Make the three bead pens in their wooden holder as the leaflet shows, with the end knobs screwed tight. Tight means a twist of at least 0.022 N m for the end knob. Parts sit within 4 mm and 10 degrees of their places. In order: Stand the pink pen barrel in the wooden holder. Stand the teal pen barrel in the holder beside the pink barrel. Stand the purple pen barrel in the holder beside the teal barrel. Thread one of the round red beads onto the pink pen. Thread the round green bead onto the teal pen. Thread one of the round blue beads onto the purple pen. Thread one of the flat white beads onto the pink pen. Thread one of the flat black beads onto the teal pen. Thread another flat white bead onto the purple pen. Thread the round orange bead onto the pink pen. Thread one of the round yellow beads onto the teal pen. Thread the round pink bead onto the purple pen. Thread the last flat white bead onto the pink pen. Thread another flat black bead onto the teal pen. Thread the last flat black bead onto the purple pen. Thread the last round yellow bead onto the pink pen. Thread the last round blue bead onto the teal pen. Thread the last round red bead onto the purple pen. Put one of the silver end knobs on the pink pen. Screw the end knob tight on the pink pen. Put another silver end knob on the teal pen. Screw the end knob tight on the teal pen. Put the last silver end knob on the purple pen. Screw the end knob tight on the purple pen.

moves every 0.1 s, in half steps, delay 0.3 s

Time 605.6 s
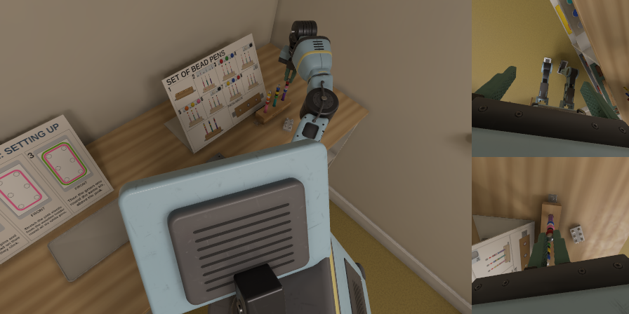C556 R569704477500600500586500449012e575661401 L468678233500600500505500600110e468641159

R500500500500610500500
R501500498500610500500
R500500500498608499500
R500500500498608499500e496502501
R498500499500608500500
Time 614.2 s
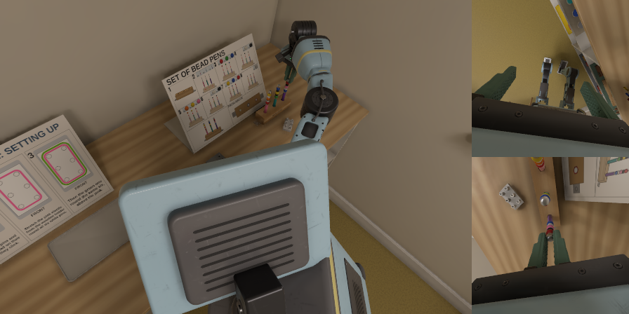C556 R569704477500600500434500575012e575660401 L468678234500600500505500600110e468641159

R500500500499610502500
R501498498499608502500
R500498500498608499500
R500500500498610499500e497502501
R500500500500584500500
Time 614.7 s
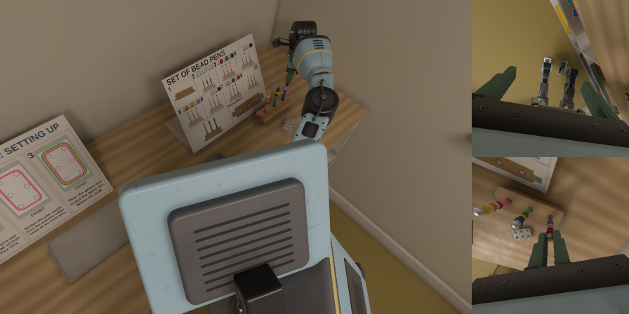C556 R569704477500600500530500595012e575659401 L468678234500600500505500600110e468641159

R500500500500540500500
hold
hold
R500500500500500500509
hold
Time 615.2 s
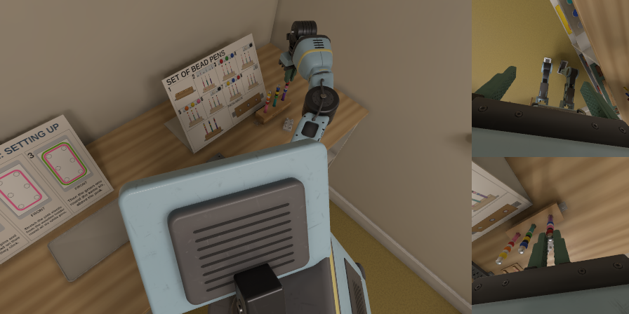C556 R569704477500600500589500545012e575659400 L468678234500600500505500600110e468641159

hold
hold
R500500500500492500500
R500500500500454500500
R500500500500412500500
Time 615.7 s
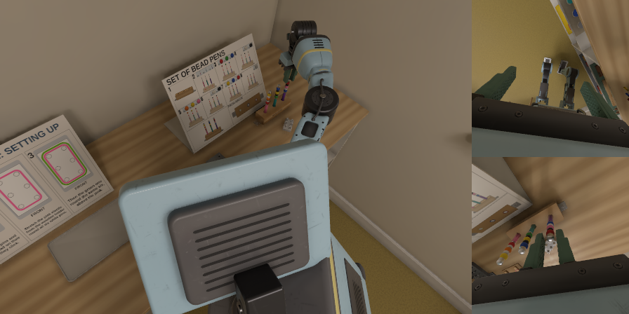C556 R569704477500600500589500545021e575659400 L468678233500600500505500600110e468641159

R498500499500394500500
R498500499500392500500
R500500500502392501500e504510501
R500500500502392501500
R500500500500392500500
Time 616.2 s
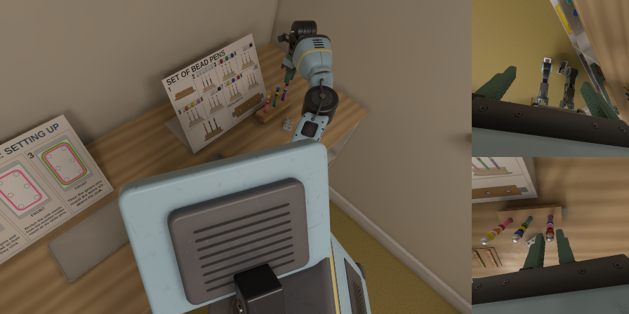C556 R569704477500600500553500585021e575659401 L468678234500600500505500600110e468641159

R502500501500390500500
R500500500502390501500
R500500500502392501500
R500500500500392500500
R500500500501392498500e499508502
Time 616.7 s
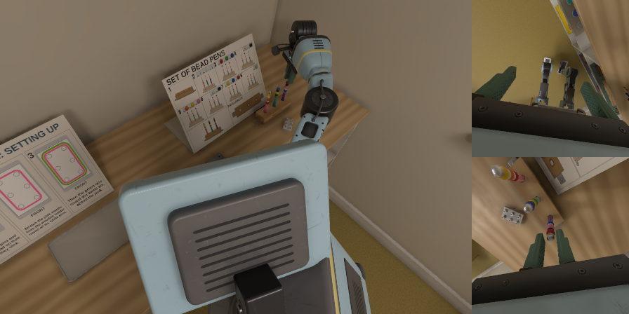C556 R569704477500600500455500589021e575660401 L468678233500600500505500600110e468641159

R500500500502390501500
R500500500502390501500
R502500501502392501500
R500500500500392500500
R500500500500392500500
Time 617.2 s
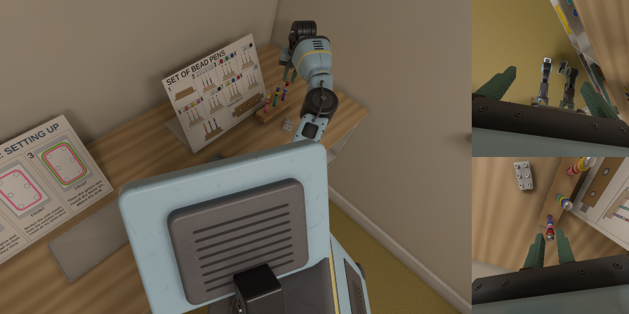C556 R569704477500600500400500497021e575661401 L468678234500600500505500600110e468641159

R498500499502392501500e504506501
R500500500502392501500
R500500500500390500500
R500500500500390500500
R500500500502392501500
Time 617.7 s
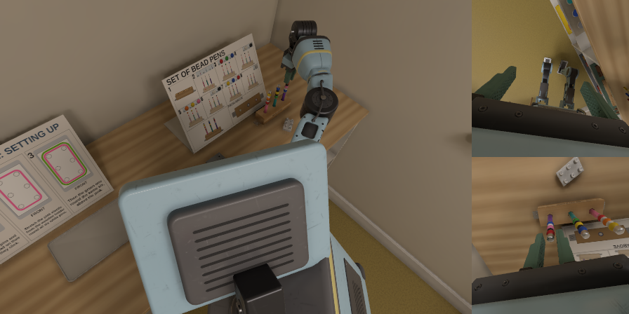C556 R569704477500600500442500418021e575661401 L468678234500600500505500600110e468641159

R502500501502392501500
R500500500500392500500e497508501
R498500499500392500500
R500502500502398501500
R502500501502436501500
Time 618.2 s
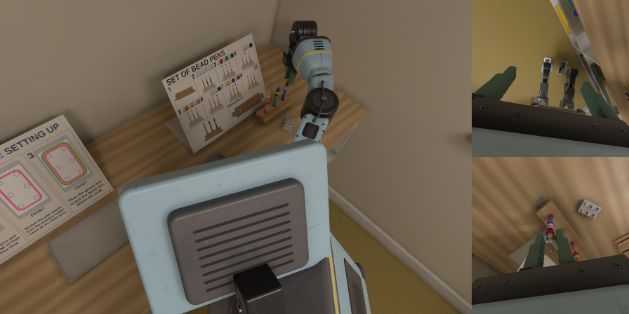C556 R569704477500600500550500413021e575662401 L468678233500600500505500600110e468641159

R500500500500478500500
hold
R500500500501500498488
hold
hold
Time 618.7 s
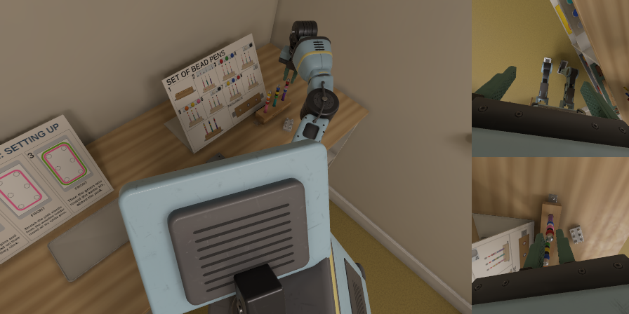C556 R569704477499600500590501456021e575662401 L468678233500600500505500600110e468641159

hold
R500500500500508500500
R500500500497546501500
R500500500497586501500
R500500500500606500500e502500501
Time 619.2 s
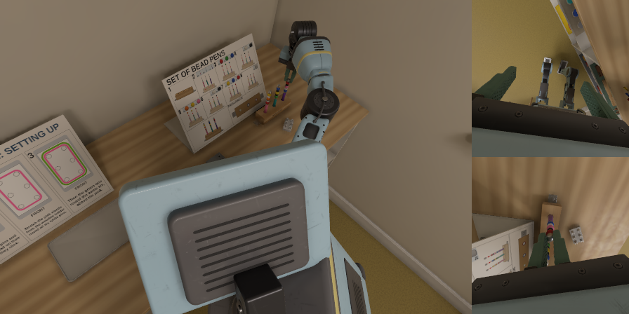C556 R569704477500600500590500456011e576662401 L468678233500600500505500600110e468641159

R500500500500610500500
R500500500500608500500
R500500500498608499500e498500499
R500500500498608499500
R500500500500610500500
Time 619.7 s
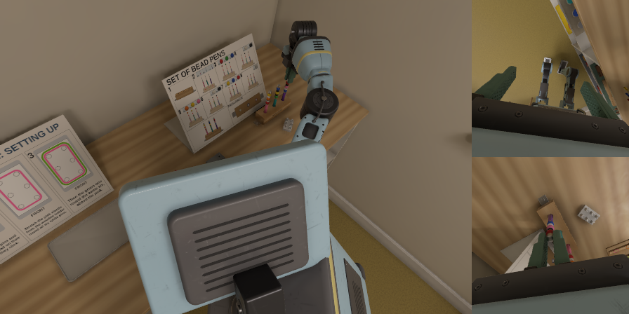C556 R569704477500600500526500403011e575661401 L468678233500600500505500600110e468641159

R500500500500610500500e502500501
R500500500500608500500
R498500499500608500500
R500500500498608499500
R500500500497608501500e496502501
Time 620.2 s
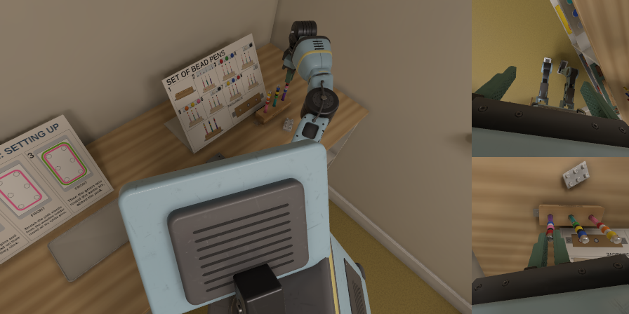C556 R569704477500600500438500422012e575661401 L468678233500600500505500600110e468641159

R500500500500610500500
R500500500500610500500
R500500500500608500500e502502501
R500500500498608499500
R500500500497608501500
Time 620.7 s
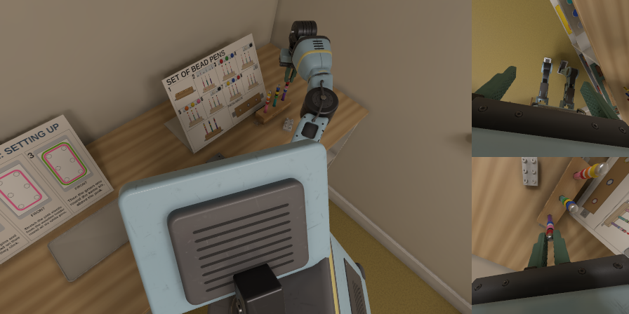C556 R569704477500600500403500523012e575660401 L468678234500600500505500600110e468641159

R500500500500610500500
R500500500500610500500
R500500500500608500500e502502501
R500500500498608499500
R498500499497610501500
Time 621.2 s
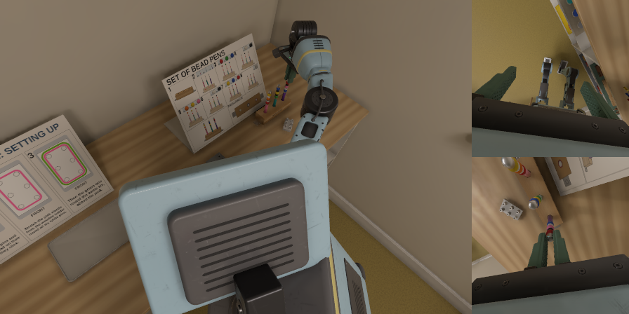C556 R569704477500600500469500595012e575659400 L468678233500600500505500600110e468641159

R500500500500610500500
R500500500500608500500
R500500500499602502500e502504501
R500500500500564500500
R500500500500522500500
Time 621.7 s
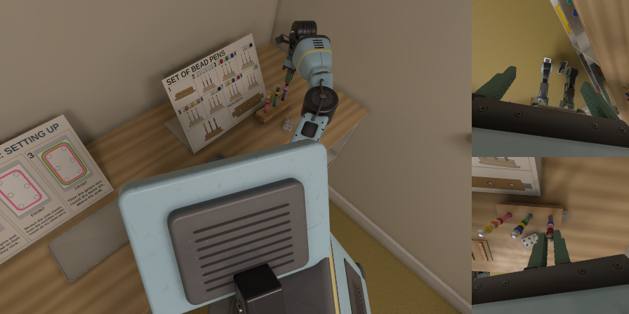C556 R569704477500600500566500575012e575659400 L468678233500600500505500600110e468641159

hold
hold
R500500500500470500500
R500500500500446500510
R500500500500462500500
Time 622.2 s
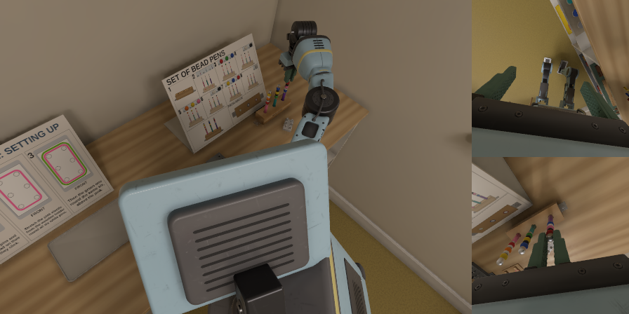C556 R569704477500600500589500545012e575659400 L468678234500600500505500600110e468641159

R500500500500486500500
hold
hold
hold
R500480500
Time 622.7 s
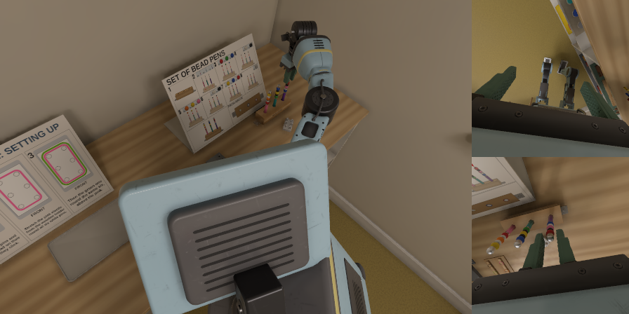C556 R569704477500600500574500567022e575659400 L468678233500600500505500600110e468641159

R499462497500500500515
R499462485509492499500
R500472475516482497528
R502476463520478498500
R498482457522476499517
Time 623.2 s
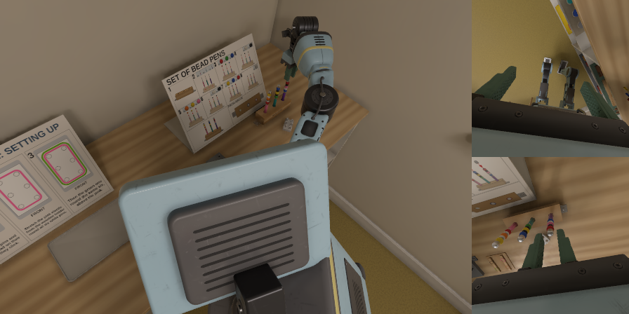C556 R569699477500600501574499568031e574657400 L468678234500600500505500600110e468641159

R496484454522476499500e575504435
R495484454522476499512
R495486458520478498500
R496490463517482499500e543518455
R497494478511488499500e525522475
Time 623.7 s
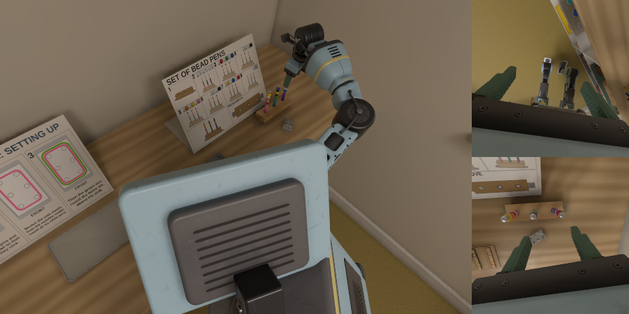C556 R568693465500597523556481581077e598655382 L468678234500600500505500600110e468641159

hold
R500500500
hold
hold
hold
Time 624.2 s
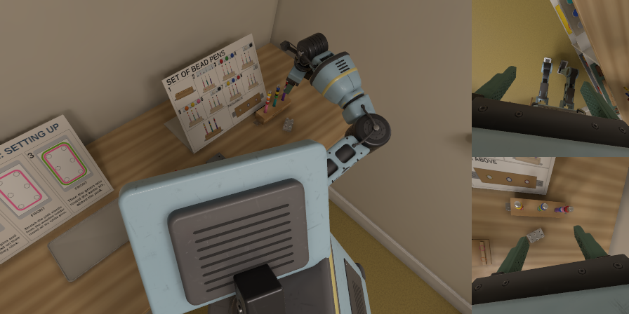C556 R568691459498595531548473584077e604658375 L468678233500600500505500600110e468641159

hold
hold
R502500501
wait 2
R492488487500500500512
R484474471500500500532e506506496
R480462459e507518498
R476456454499500502515e507522498
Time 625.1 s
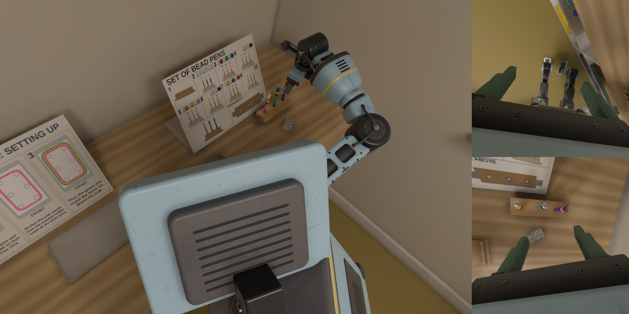C556 R568691460498595531548474584077e604657375 L468678234500600500505500600110e468641159

R479462461e503510499
R484474471e500502500
R492488485e499500502
R497496495
hold
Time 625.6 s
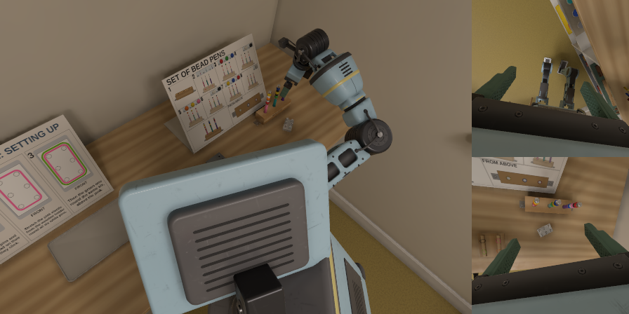C556 R563682450497595531548474584110e606660374 L468679233500600500505500600110e468641159

hold
hold
hold
hold
hold
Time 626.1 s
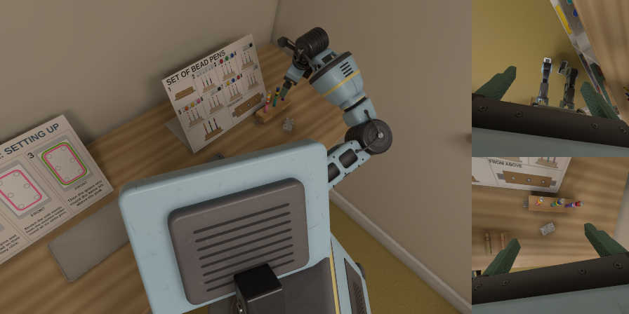C556 R562680448497595531548474584110e606660374 L468678234500600500505500600110e468641159

hold
hold
hold
hold
hold
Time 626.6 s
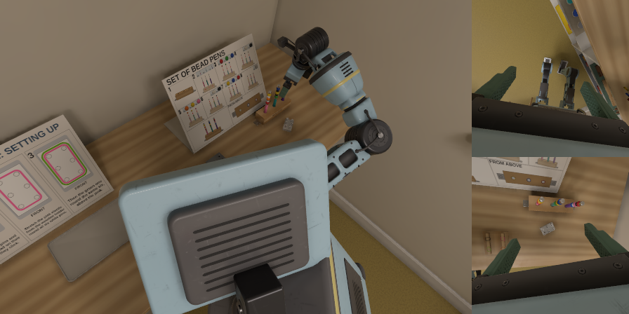C556 R562680448497595531548474584110e606660374 L468678234500600500505500600110e468641159

done
